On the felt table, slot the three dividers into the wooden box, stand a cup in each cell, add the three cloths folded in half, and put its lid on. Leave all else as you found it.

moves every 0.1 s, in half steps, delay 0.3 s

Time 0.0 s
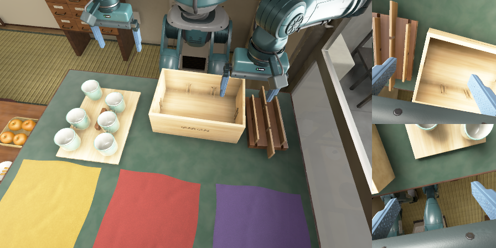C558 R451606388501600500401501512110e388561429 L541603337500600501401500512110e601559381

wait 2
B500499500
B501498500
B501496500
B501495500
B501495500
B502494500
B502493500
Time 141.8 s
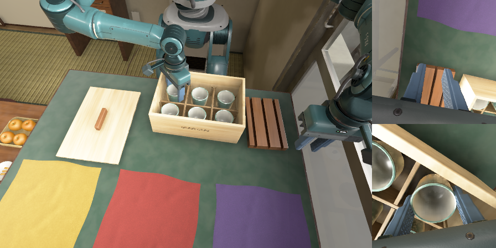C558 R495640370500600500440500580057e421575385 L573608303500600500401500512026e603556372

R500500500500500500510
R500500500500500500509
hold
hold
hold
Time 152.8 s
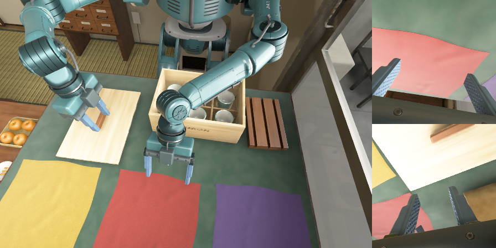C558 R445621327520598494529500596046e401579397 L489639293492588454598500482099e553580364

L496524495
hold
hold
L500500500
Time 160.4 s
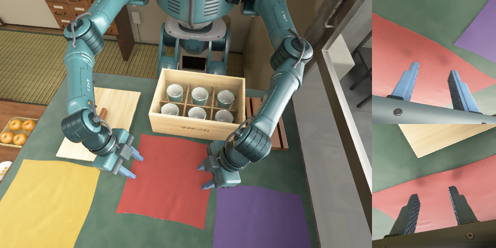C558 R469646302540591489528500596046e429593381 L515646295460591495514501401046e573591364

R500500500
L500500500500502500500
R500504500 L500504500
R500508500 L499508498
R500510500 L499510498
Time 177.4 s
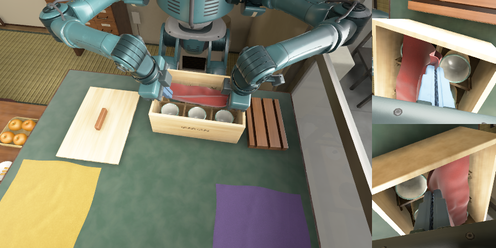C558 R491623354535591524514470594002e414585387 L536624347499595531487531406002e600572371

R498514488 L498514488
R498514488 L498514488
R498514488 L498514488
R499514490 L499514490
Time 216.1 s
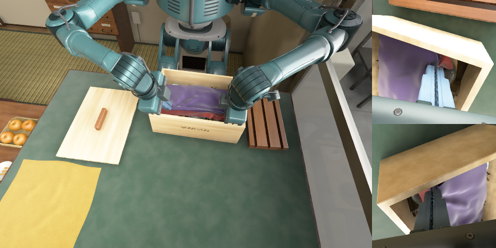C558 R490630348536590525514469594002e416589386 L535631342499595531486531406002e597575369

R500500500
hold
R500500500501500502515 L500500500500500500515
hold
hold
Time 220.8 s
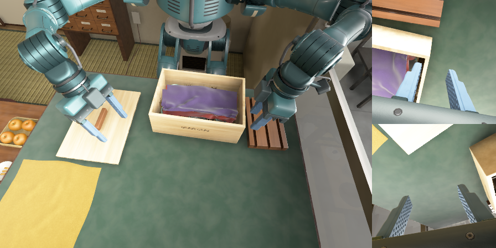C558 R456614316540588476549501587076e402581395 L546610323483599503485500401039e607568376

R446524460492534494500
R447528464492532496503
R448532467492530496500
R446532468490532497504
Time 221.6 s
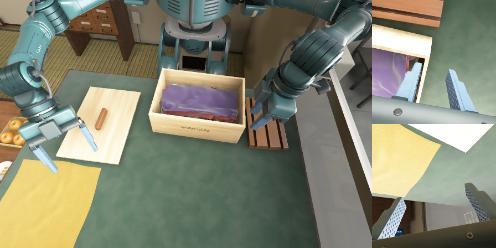C558 R433624298531581450584501554093e399588399 L546610323483599503485500401039e607568376

R448532472492530496500
R448532472493530498503
R448532472493530498500
R450532473492530496500
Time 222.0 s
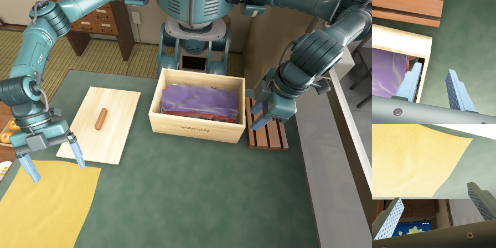C558 R421631292520577439594501533100e398591400 L546610323483599503485500401039e607568376

R462530482493522498500
R477528489496514499500
R488528496
R495526498
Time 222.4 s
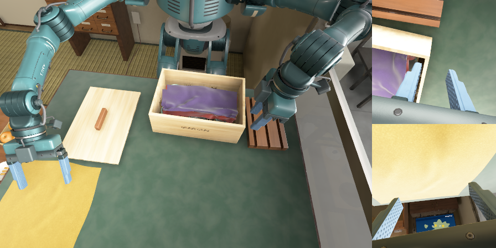C558 R410638286508573432599500512103e401594398 L546610323483599503485500401039e607568376

R499524498
R502520499
R500514500
hold
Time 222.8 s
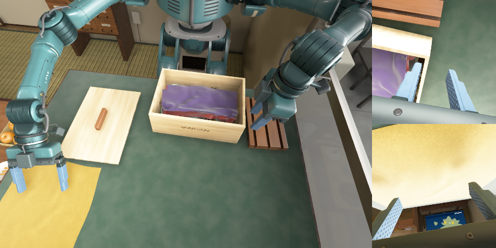C558 R407643284504572431600500505103e402596397 L546610323483599503485500401039e607568376

R500500500
hold
hold
R500502500
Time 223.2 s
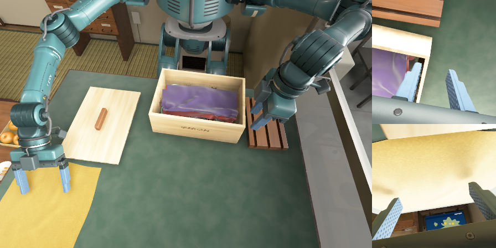C558 R407647284504572431600500506103e403598397 L546610323483599503485500401039e607568376

R500506500
R500508500
R500508500
R500508500
R499508498
R500506500
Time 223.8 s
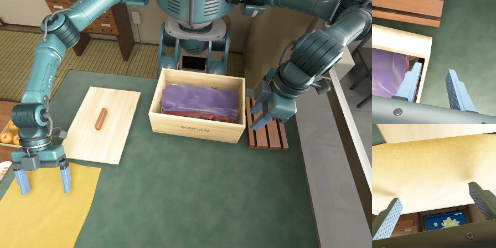C558 R407648284504572431600500506103e403598397 L546610323483599503485500401039e607568376

hold
R500504500
hold
R502504499
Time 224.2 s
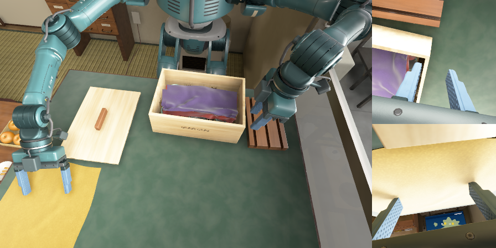C558 R407649284504572431600500506102e403599397 L546610323483599503485500401039e607568376

R508504499500500500500
R518504498
R527504497
R532504495
R532504495
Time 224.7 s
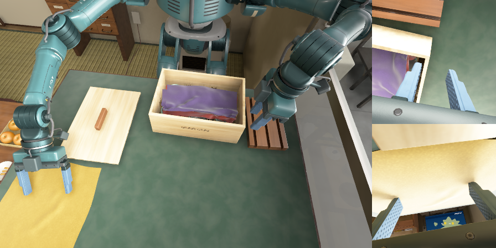C558 R408649284504572430600499505102e403599397 L546610323483599503485500401039e607568376

R535504496
R535504496
R532504495
R532504495
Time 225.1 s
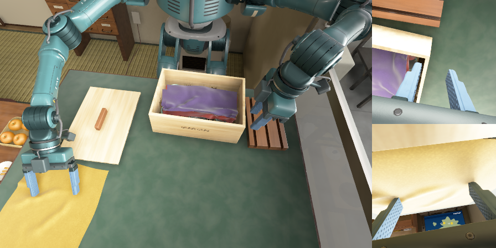C558 R413649283504571430600499505102e404599396 L546610323483599503485500401039e607568376

R535504496502500499503
R535504496501500502503
R534504494
R534504494500500500497
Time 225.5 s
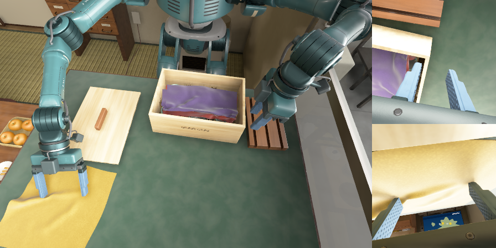C558 R420649282504572430600499505102e406599395 L546610323483599503485500401039e607568376

R535506496
R535504496502500499503
R535504496
R534504494e515494488
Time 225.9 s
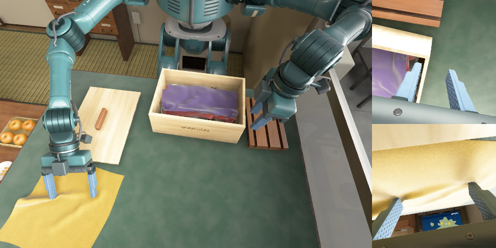C558 R427649281504571430600499505102e408599393 L546610323483599503485500401039e607568376

R534504494
R534504494
R533504497
R535504496
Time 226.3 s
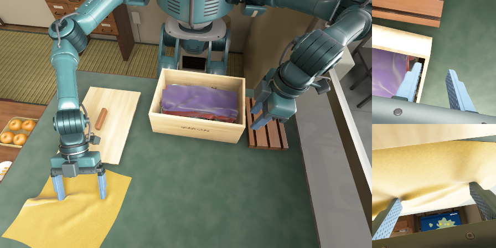C558 R434649281504572430600499505104e411598391 L546610323483599503485500401039e607568376

R535504496
R534504494
R532504495
R528504496
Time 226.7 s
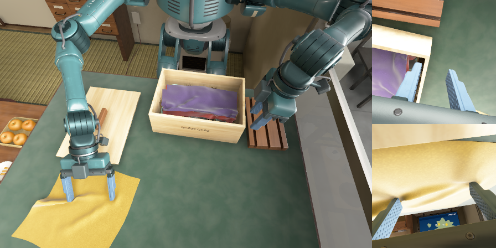C558 R440649280504572431600499505104e414598389 L546610323483599503485500401039e607568376

R525504498
R516504498
hold
hold
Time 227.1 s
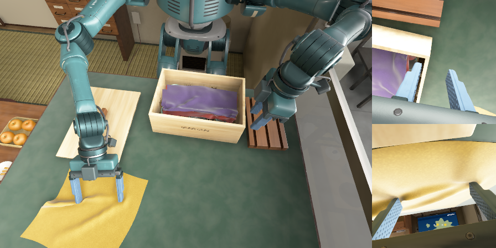C558 R446649279504572431600499505104e417598387 L546610323483599503485500401039e607568376

R510504499
R518504498
R527504497
R530504496
R530504496498500501500
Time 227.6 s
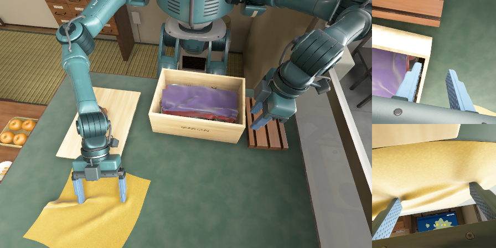C558 R447649279504572431600499505104e418598387 L546610323483599503485500401039e607568376

R530504496
R530504496
R528504496
R530504496
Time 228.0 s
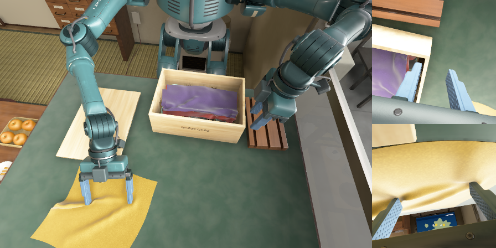C558 R453649278504571430600499505104e421598385 L546610323483599503485500401039e607568376

R530504496
R530504496
R531504498
R528504496
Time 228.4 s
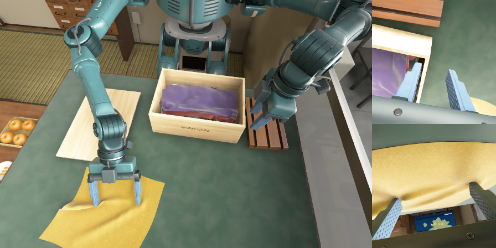C558 R459649277504571430600499505104e425599384 L546610323483599503485500401039e607568376

R528504496
R528504496
R531504498
R530504496
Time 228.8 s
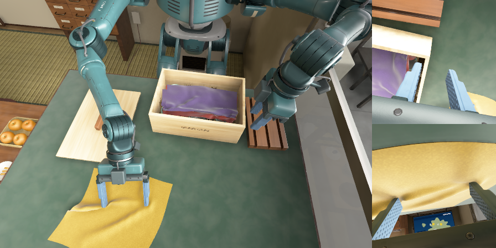C558 R464649277504571430600499505104e429599382 L546610323483599503485500401039e607568376

R530504496
R530504496
R529504498498500501500
R529504498
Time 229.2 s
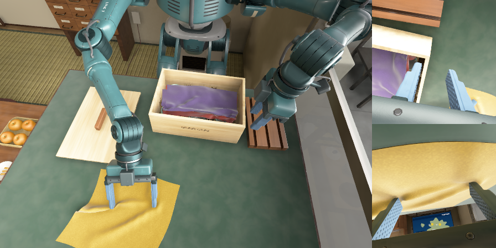C558 R470649276504571430600499505104e433599381 L546610323483599503485500401039e607568376

R529504498
R531504498
R530504500
R529504503503498501500
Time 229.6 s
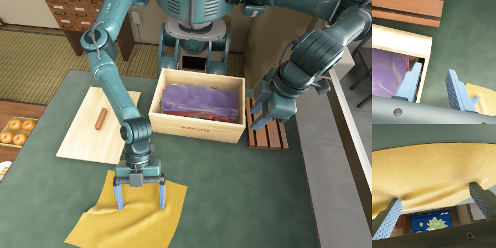C558 R476649275504570429600499505104e438599380 L546610323483599503485500401039e607568376

R527504503
R527504505504500501500
R525504510504500501500 L500500500
R522504515509500501500
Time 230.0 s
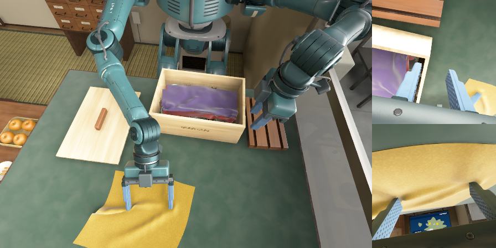C558 R481649275504571429600499505104e442599379 L546610323483599503485500401039e607568376

R520504521513500502500
R518506526515500501500
R514506527515498501500
R512506528516498503500
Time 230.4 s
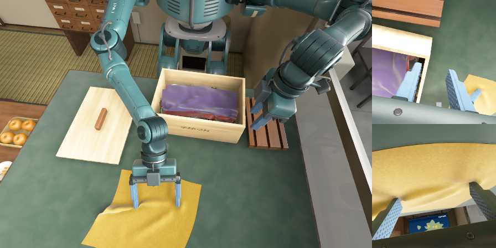C558 R486649277504573432600499505104e445598379 L546610323483599503485500401039e607568376

R510506528518500502500
R508506529518500502500
R504506530517500500500
R504506528515498501500
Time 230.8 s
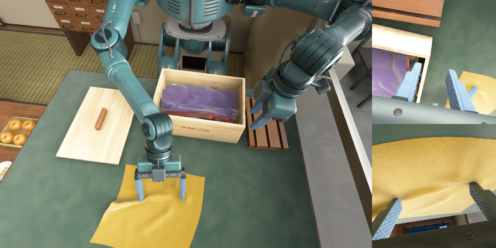C558 R489649282504579439600499505104e446597378 L546610323483599503485500401039e607568376

R502504525513500502500
R501504515509500501500
R500504506
hold
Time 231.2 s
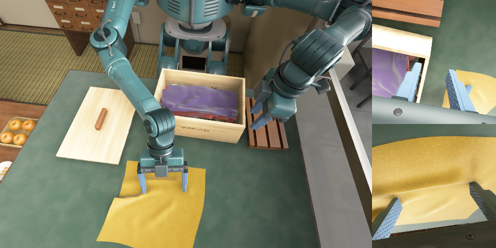C558 R490649288504585448600499505104e445596378 L546610323483599503485500401039e607568376

hold
R499498503503500501500
R499490503
R500482500503500501500
R499478503504500501500
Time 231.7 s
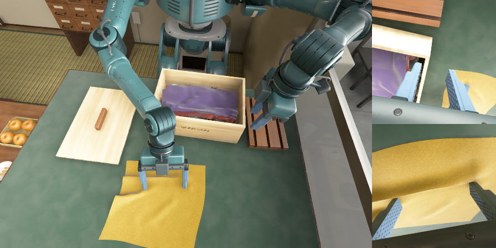C558 R490649289504587451600499505104e445596378 L546610323483599503485500401039e607568376

R499478504
R498480507504500501500
R498486518511504500500
R497492527519508500500
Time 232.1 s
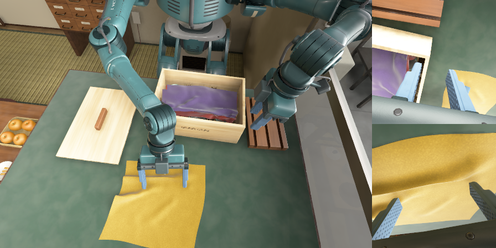C558 R490646290503588453600499505104e446594378 L546610323483599503485500401039e607568376

R499498532521508499500
R497502535521508499500
R497506535522508501500
R496510531522508501500
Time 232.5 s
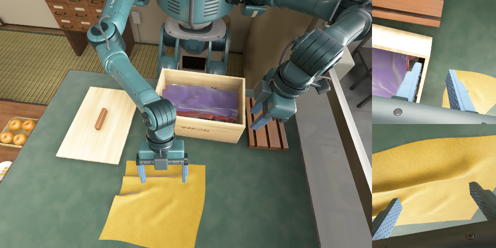C558 R489643293502592460600499503104e446592377 L546610323483599503485500401039e607568376

R500514523515506499500
R499518515508504499500
R497518510504504501500
R498518507504502501500
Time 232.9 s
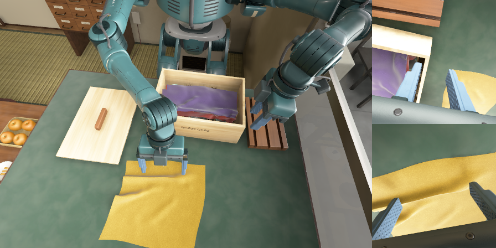C558 R489644300500597474600499497104e447591377 L546610323483599503485500401039e607568376

R501514502
R500512500
R500510500
R500510500
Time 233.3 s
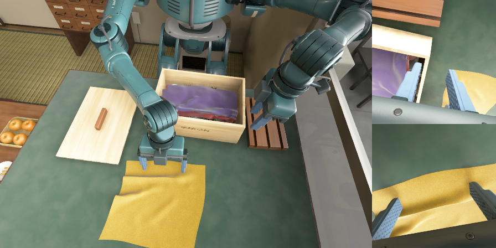C558 R489647303499598478600499494104e447592377 L546610323483599503485500401039e607568376

R500506500
hold
hold
R503504508504502501500
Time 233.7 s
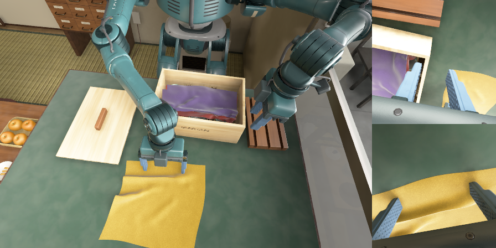C558 R489650303499598479600499494104e448593377 L546610323483599503485500401039e607568376

R503504516508502499500
R507504521511502500500
R506504523513502500500
R509506526515502499500
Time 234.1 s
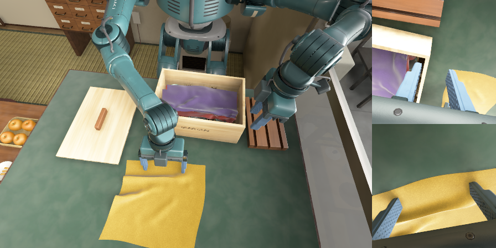C558 R489650303500598481600499493104e448593377 L546610323483599503485500401039e607568376

R507506525515502499500
R509504526515502499500
R507504525515502499500
R507504527515502499500
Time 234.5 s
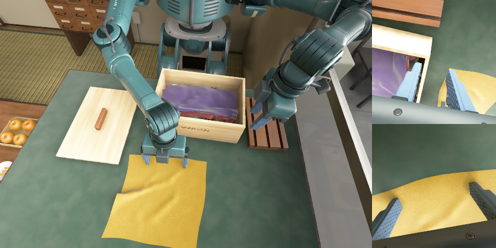C558 R490650307500599488600499492104e449593377 L546610323483599503485500401039e607568376

R507504525513504500500
R507502525513504500500
R507502527515502499500
R507502525515502499500
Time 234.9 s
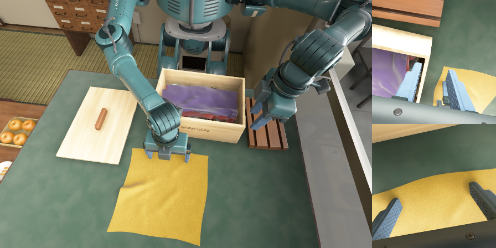C558 R492650313501600499599499490104e450593377 L546610323483599503485500401039e607568376

R507502525514502497500
R506502523512502498500
R505502520513502500500
R505502513508502499500
